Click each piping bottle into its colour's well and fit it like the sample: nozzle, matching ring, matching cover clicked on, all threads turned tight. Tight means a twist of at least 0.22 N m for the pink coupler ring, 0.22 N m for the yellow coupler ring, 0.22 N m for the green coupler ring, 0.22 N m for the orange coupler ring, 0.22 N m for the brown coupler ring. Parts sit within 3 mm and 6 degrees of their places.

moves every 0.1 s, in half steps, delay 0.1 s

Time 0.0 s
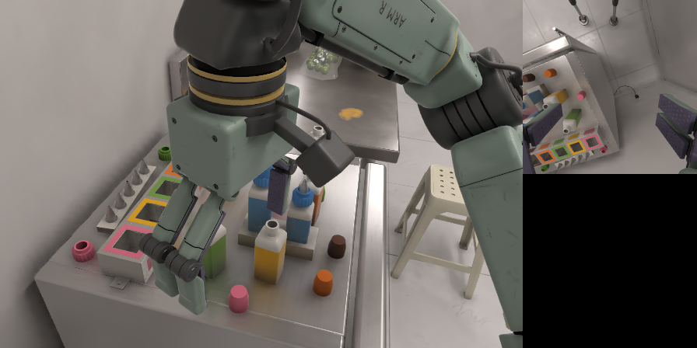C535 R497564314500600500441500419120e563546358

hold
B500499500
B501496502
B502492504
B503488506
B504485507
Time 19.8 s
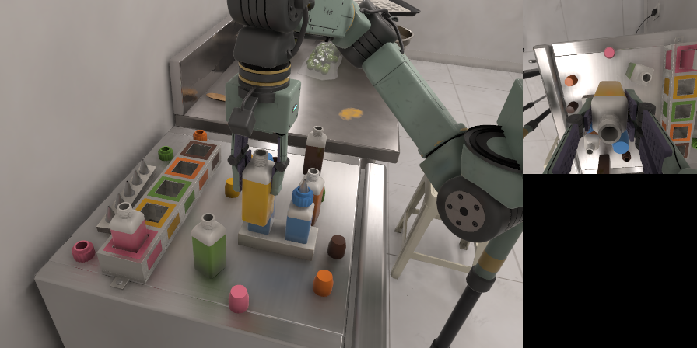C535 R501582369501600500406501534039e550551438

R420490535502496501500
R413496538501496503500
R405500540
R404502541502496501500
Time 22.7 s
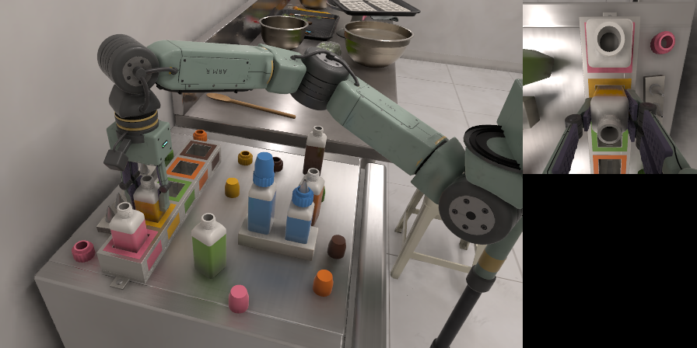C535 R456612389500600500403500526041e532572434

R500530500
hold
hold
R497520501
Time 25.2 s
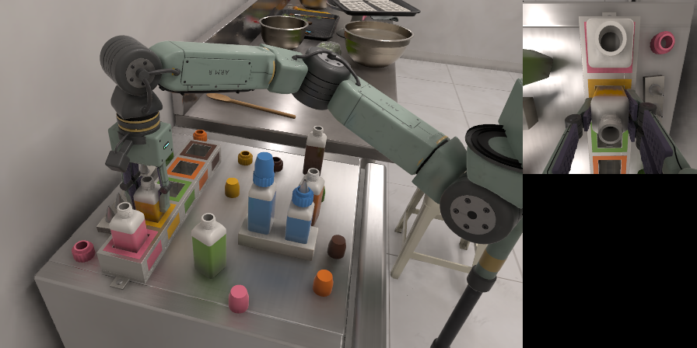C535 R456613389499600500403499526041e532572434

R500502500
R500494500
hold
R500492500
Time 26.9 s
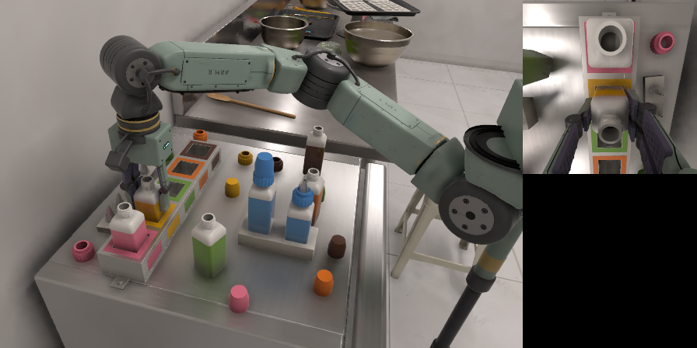C535 R456613389499600500403499526043e532571434

hold
hold
hold
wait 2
R500474500499500497500
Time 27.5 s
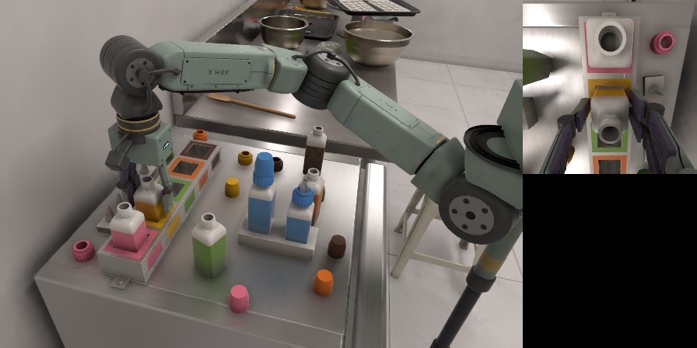C535 R456613389499600500403499526054e532571434

R500446500
R500428500500504500500
R501422498500510500500
R512432491500516500500
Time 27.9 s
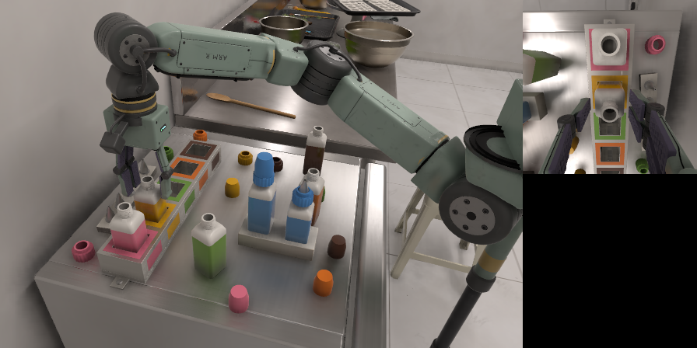C535 R456601389500600500404500528054e532565430

R526448481500520500504
R546472467500520500500
R562488456500520500504
R572502448501520498500
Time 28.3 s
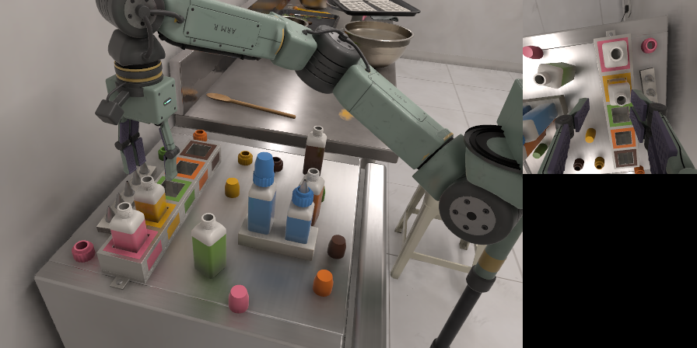C535 R464591383500600500409500542059e536559431

R574510445501518498500
R570514447498518499500
R563516455498520499500
R546520467498518499500
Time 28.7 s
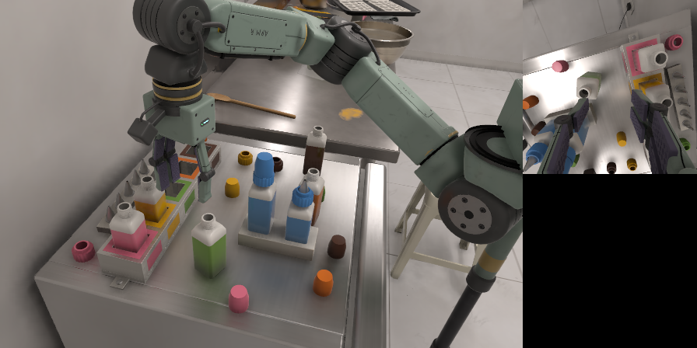C535 R479593372499600500416499554060e541557434

R527522479498514499500
R514514490
hold
hold
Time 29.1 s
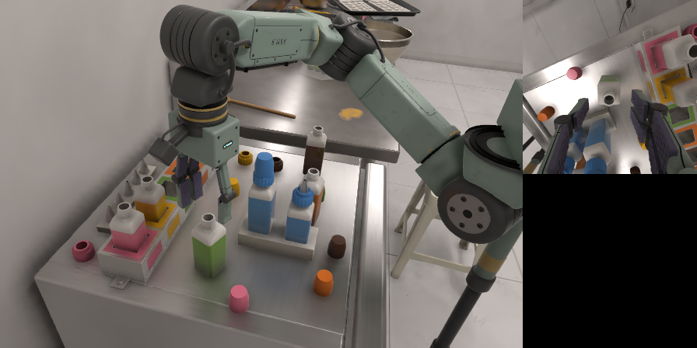C535 R484596368500600500421500561060e542557435

hold
R500524500
R500550500
R500560500
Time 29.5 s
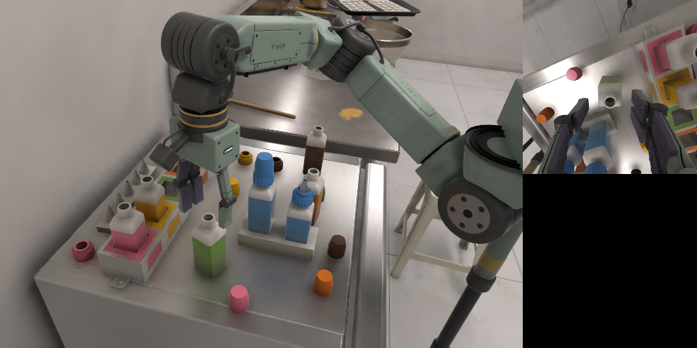C535 R484602368500600500421500561060e541559436

R500558500
R500550500
R500540500
R500526500
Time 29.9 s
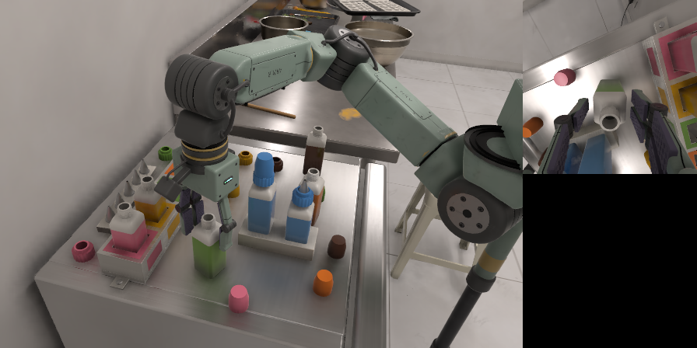C535 R484613368500600500421500561060e540563438

R500514500
R500506500
hold
R500500500500500500473
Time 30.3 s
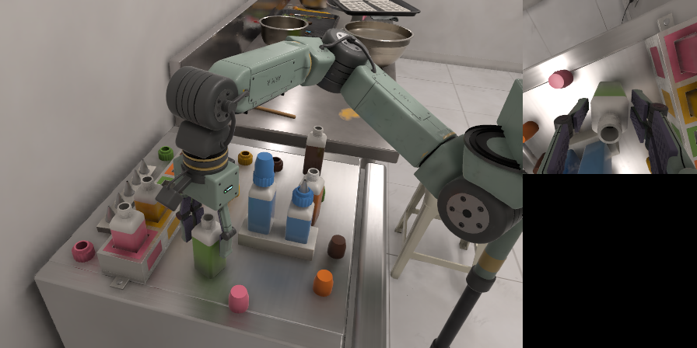C535 R484615368500600500421500561060e540564438

hold
hold
hold
hold
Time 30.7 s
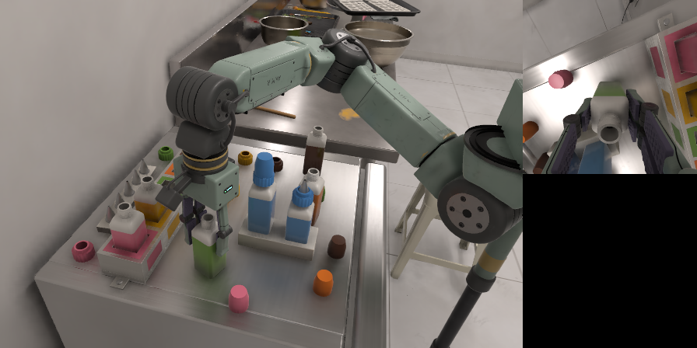C535 R484615368500600500421500561041e540564438

hold
hold
hold
hold
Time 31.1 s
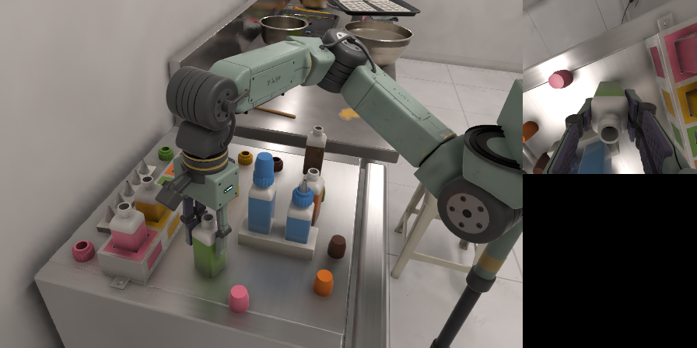C535 R484615368500600500421500561040e540564438

R500502500500500500490
hold
hold
hold
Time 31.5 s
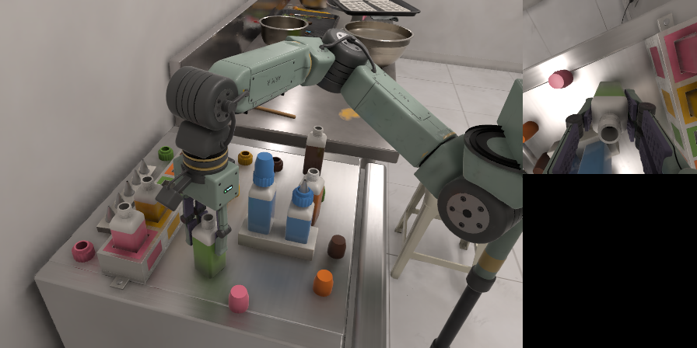C535 R484615368500600500421500561040e540564438

hold
R500474500
R500446500
R500418500500496500500
R498404503500494500500
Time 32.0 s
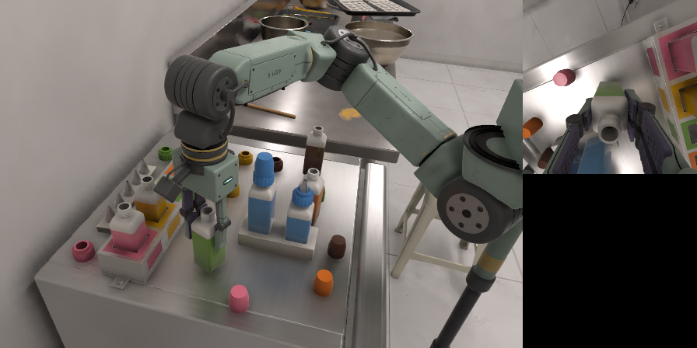C535 R484607368500600499421500561039e541560437

R493404512500490500500
R486414522502488501500
R479432534500488500500
R472446546500488500500
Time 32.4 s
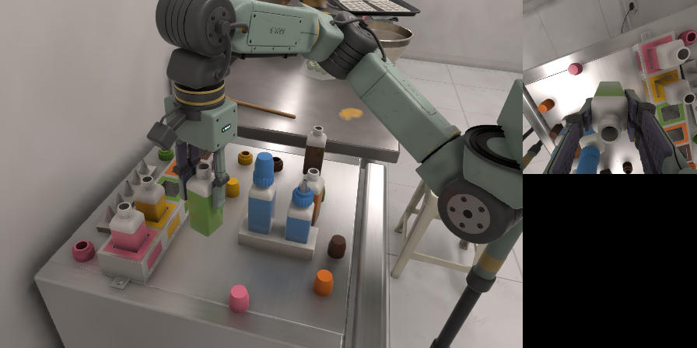C535 R482587372500600500416500554039e542554433

R462462561500488500500
R454472575502488501500
R449480582502488501500
R448486583502486501500
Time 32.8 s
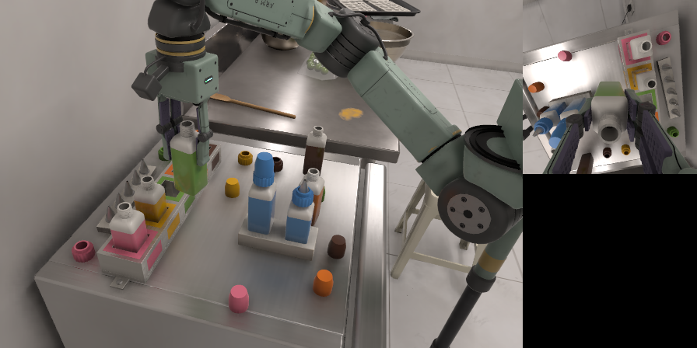C535 R474579386500600499412500547039e541555433

R453500576502486501500
R457514570502488501500
R465530556502488501500
R475544541502488501500
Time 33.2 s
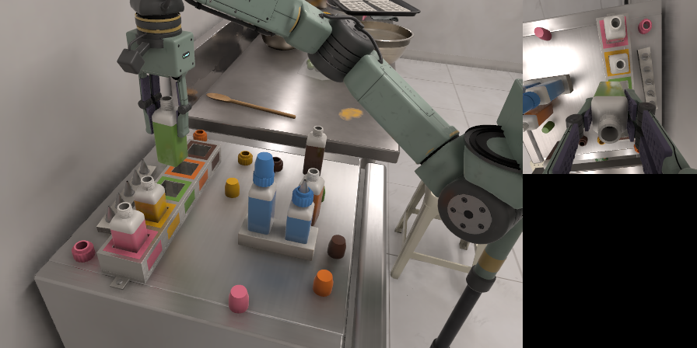C535 R464580402500600499407500538039e539558434

R484562525502488501500
R492570514500488500500
R497564505500488500500
R499544502500492500500
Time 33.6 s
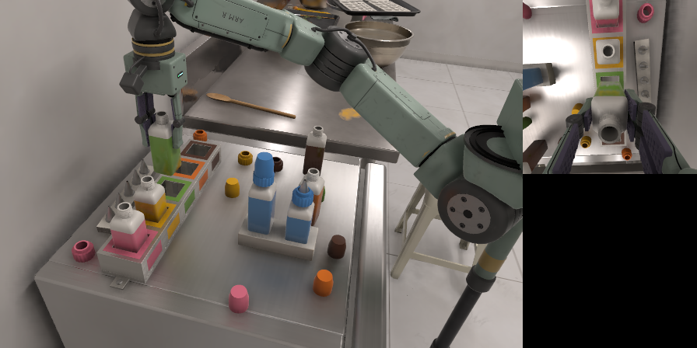C535 R461594407500600500404500529039e540565438

R500522500500496500500
hold
hold
hold
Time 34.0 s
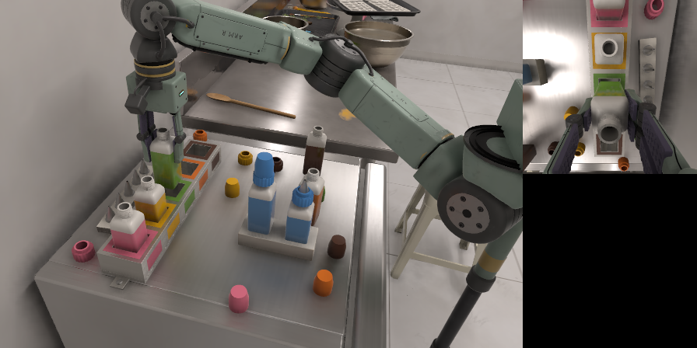C535 R461598407500600500403500526041e540567439

hold
R503508499
R503518499
R500522500
R500522500
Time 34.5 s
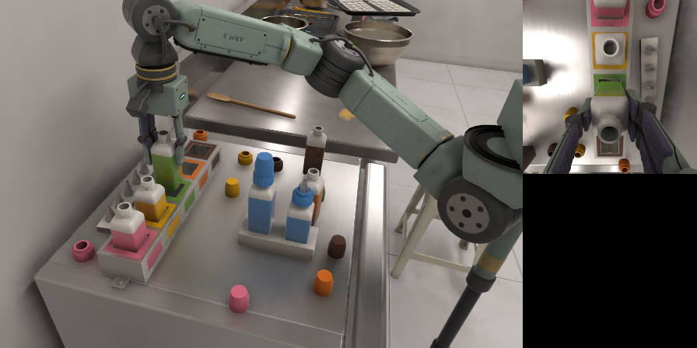C535 R461601407500600500403500526041e540568440

R500524500
R500526500
R500528500
R500528500
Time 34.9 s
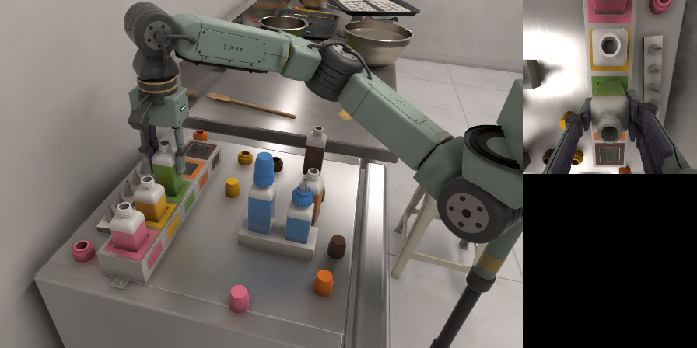C535 R461607407500600500403500526041e540571442

R500526500
R501524498
R501524498
R500524500
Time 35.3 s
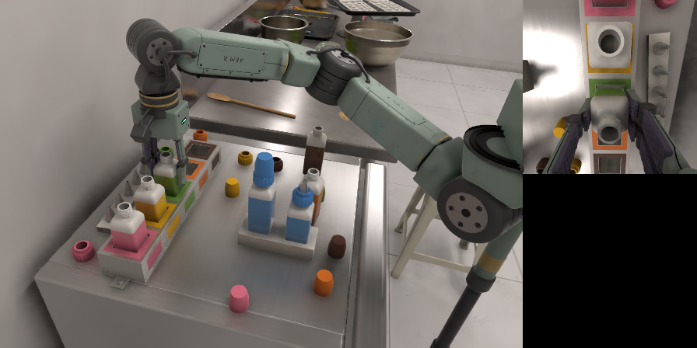C535 R461612407500600500403500526041e541574443

R500530500
R500536500
R500538500
R500534500
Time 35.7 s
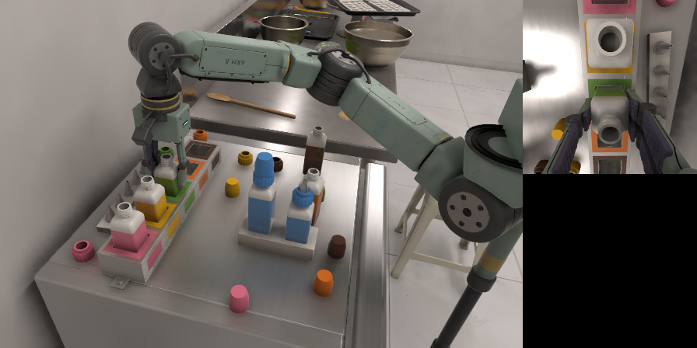C535 R461613407499600500404499526041e541574443

R500524500
R500510500
R500502500
R501494498
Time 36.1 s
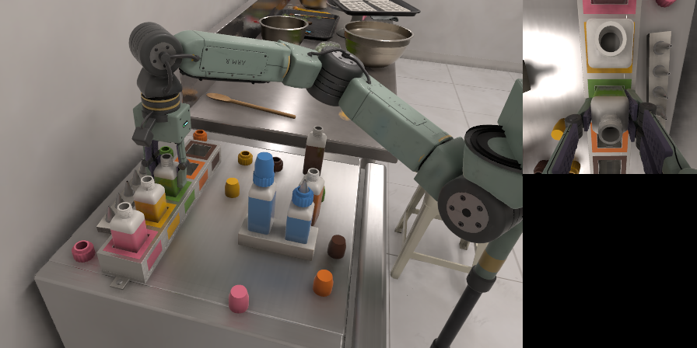C535 R461613407499600500404499526041e541574443

hold
hold
R500498500500500500500
hold
hold
